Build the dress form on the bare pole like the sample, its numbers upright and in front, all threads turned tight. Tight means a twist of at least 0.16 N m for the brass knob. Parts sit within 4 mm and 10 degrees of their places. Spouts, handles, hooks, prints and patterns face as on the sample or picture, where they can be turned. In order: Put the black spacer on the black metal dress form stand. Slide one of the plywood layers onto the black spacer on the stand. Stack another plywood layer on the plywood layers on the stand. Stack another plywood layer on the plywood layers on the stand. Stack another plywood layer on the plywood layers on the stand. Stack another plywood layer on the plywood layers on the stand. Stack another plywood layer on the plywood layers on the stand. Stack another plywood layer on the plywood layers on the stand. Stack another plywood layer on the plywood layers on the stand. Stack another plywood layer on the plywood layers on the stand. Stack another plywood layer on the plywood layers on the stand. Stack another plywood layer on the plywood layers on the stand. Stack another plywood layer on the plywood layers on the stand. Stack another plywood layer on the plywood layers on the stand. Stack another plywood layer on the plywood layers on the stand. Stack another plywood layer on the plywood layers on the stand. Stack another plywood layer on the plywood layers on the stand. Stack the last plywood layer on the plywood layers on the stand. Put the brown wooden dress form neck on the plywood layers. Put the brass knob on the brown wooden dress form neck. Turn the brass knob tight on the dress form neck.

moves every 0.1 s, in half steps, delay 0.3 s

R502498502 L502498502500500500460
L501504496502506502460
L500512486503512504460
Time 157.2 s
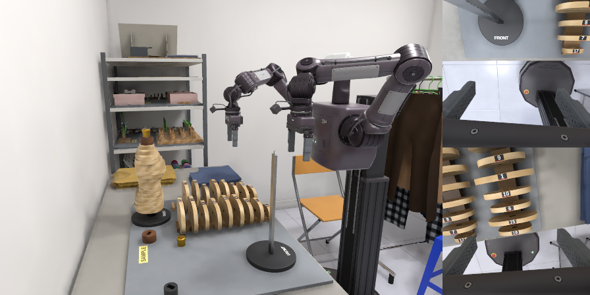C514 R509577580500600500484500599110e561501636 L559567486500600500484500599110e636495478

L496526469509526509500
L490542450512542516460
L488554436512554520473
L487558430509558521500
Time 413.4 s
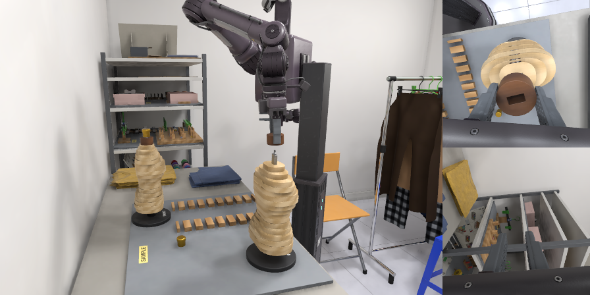C514 R550558675400501504499400500024e628495709 L539551466505600502498502400049e482451505

L500498502
hold
L500500500
L494502501
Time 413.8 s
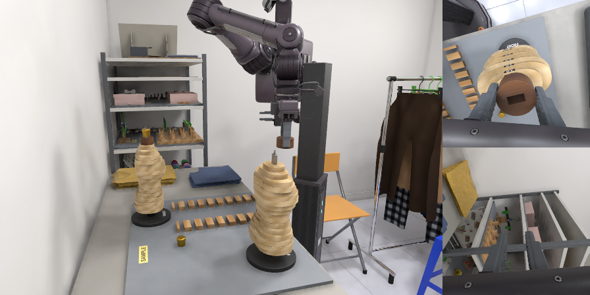C514 R550558675400501504499400500024e628495709 L544552465500600500491500400049e485455499

L483502504
L473504505
L469510508
L477516507
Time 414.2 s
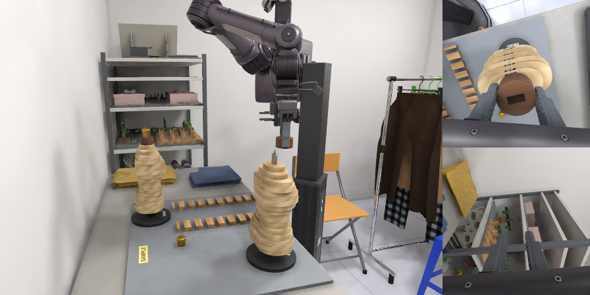C514 R550558675400501504499400500024e628495709 L543553465500600500491500400049e485454500

L490520503
L498520500
L502518498
L502514498
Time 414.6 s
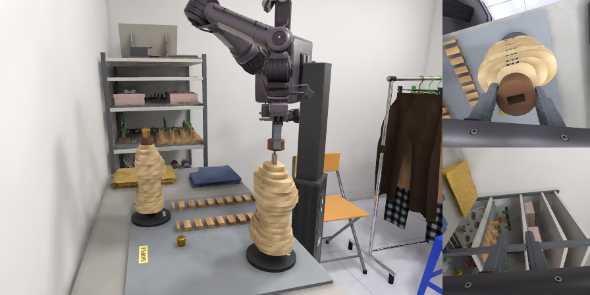C514 R550558675400501504499400500024e628495709 L537555466501600500491500400049e482452503

L502508500
L500504502
hold
L502498500
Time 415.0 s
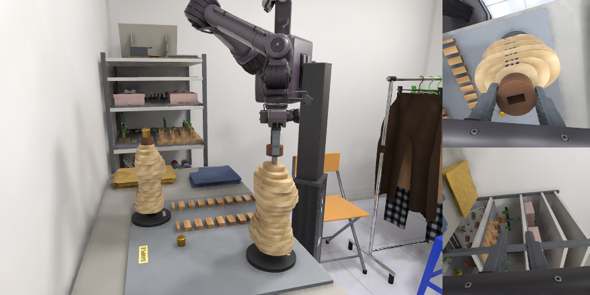C514 R550558675400501504499400500024e628495709 L537559466500600500491500400049e483453502

hold
L502500500
L502504500
L500510500
L500520500
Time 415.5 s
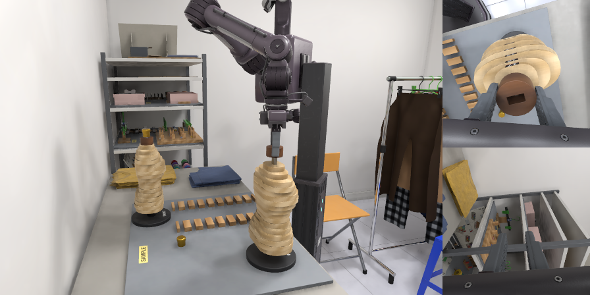C514 R550558675400501504499400500024e628495709 L537560466500600500491500400049e483454502

L502526500
L502522500
L500514500500500500513
L500506500
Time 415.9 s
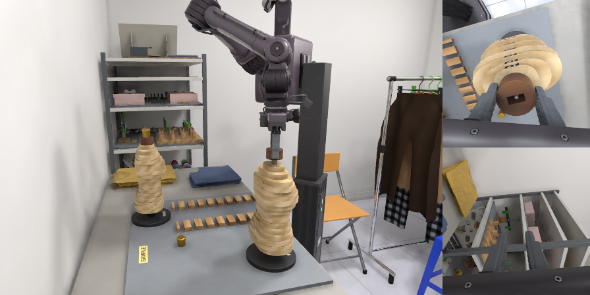C514 R550558675400501504499400500024e628495709 L537562466501600500491500400049e483455501

hold
hold
hold
hold
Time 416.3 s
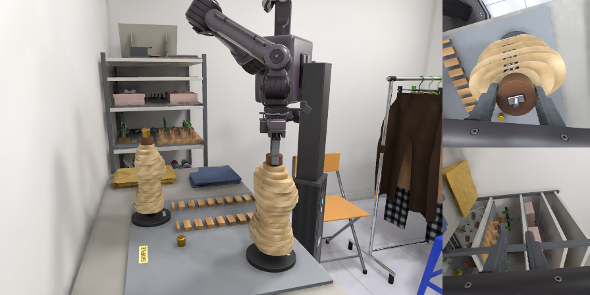C514 R550558675400501504499400500024e628495709 L537566466501600500491501400049e484456499

L502500500
hold
hold
hold
hold
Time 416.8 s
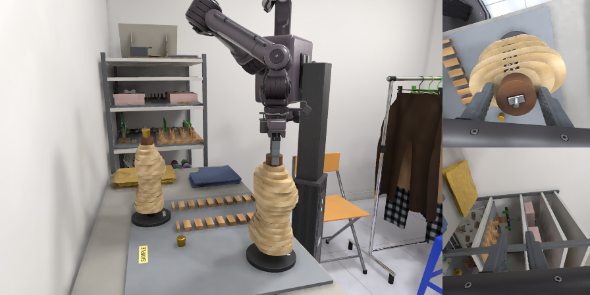C514 R550558675400501504499400500024e628495709 L537566466501600500491500400062e484456499

L500500502
hold
L500500500
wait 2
L502486500
L502470500
L500452500500496502500
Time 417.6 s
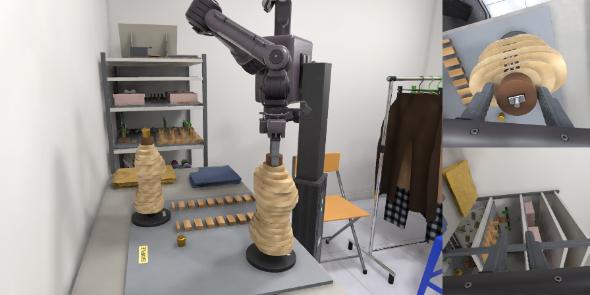C514 R550558675400501504499400500024e628495709 L537566466501600500491500400062e484456499

L500438500500490502491
L497444494502474502500
L489464489505456505500
L476492487507444507500
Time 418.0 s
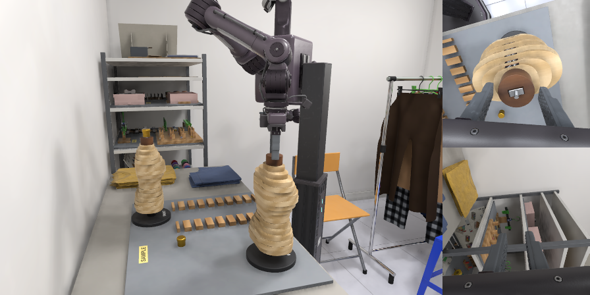C514 R550558675400501504499400500024e628495709 L537560466500600500493500400062e483454501

L462518485507440507500
L441542488509444507500
L426558494509450507500
L421566500507454505500
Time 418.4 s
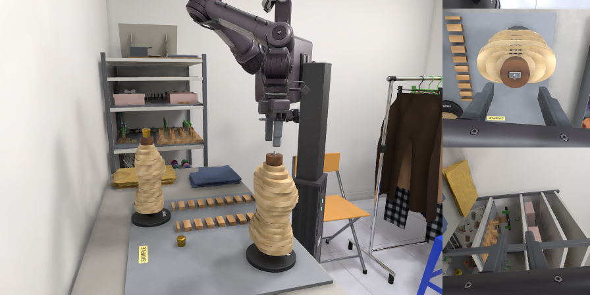C514 R550558675400501504499400500024e628495709 L534552464496600503523504403053e485449503

L423566502505456505500
L425566504505460505500
L428568509506462503500
L430568511504464503500
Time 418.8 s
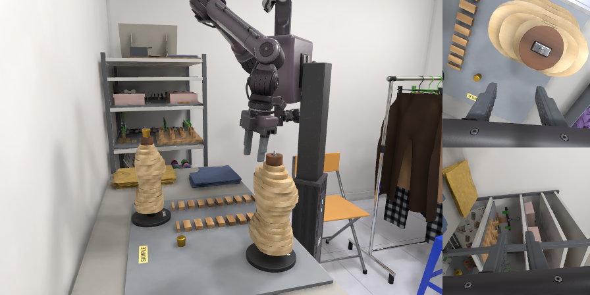C514 R550558675400501504499400500024e628495709 L519564462490599507558512420053e487448502

L430568513502468500500
L433570517502470498500
L435570522500472498500
L436570524499476496500
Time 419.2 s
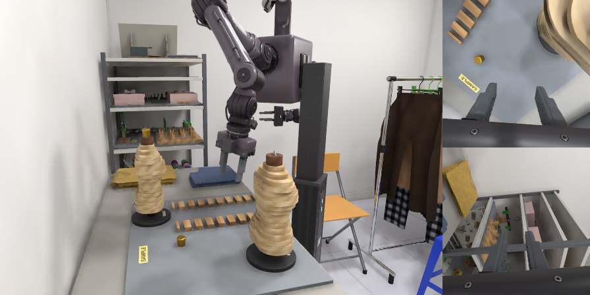C514 R550558675400501504499400500024e628495709 L502579464485599507579516441053e489451498

L440570528499480494500
L441570533499482492500
L443570535497484492500
L445570535497488492500
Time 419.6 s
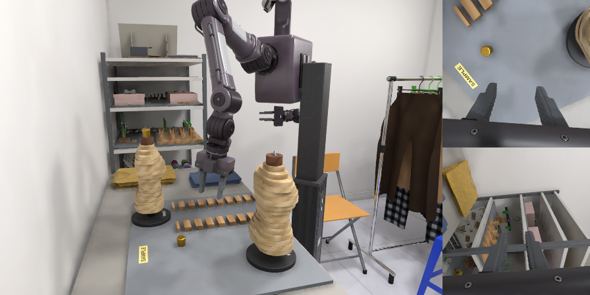C514 R550558675400501504499400500024e628495709 L487596468486599505590515459053e489457494

L447570537497490490500
L449568538497490490500
L453562534497490490500
L468546526497494492500
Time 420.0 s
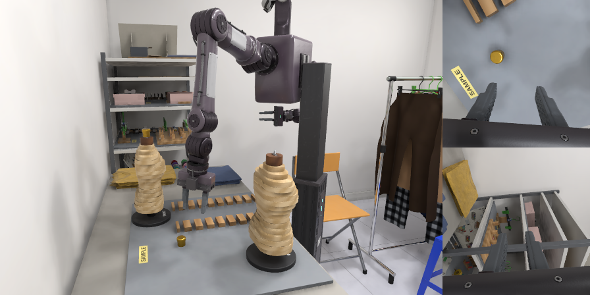C514 R550558675400501504499400500024e628495709 L474612476492600503595509470053e489469490

L482526516497496496500
L493510507
hold
hold
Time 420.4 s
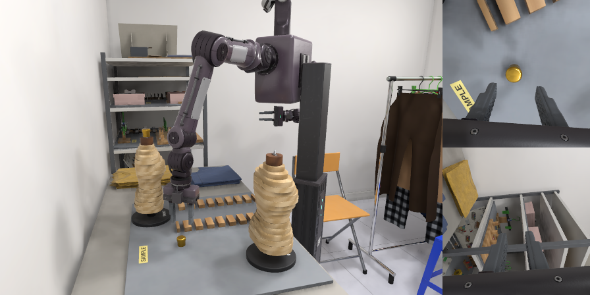C514 R549558675400501504499400500024e628495709 L463626483500600501597501476053e489484487

hold
hold
hold
L504522497
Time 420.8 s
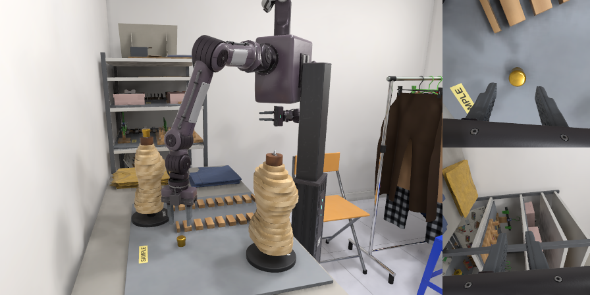C514 R550558675400501504499400500024e628495709 L462627484500600500597500478053e490487487

L507546495
L506552497
L502546498
L502542500
L502538500
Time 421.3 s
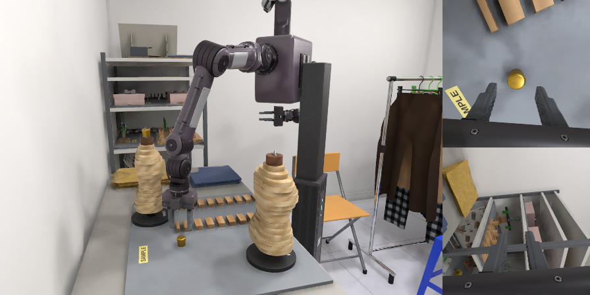C514 R550558675400501504499400500024e628495709 L463632484500600500597500477053e490492487

L502528500
L502516500
L502506500
hold
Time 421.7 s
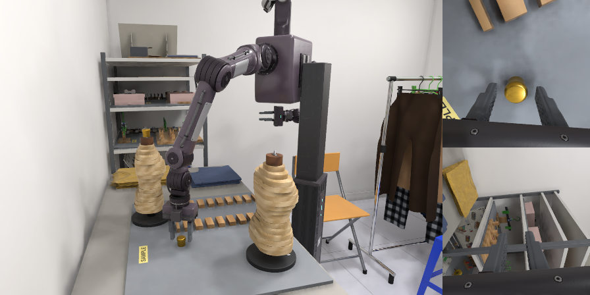C514 R550558675400501504499400500024e628495709 L463642484500600500597500477053e492503487

hold
L502498500500500500460
L502498500500500500460
L502498500500500500460
hold
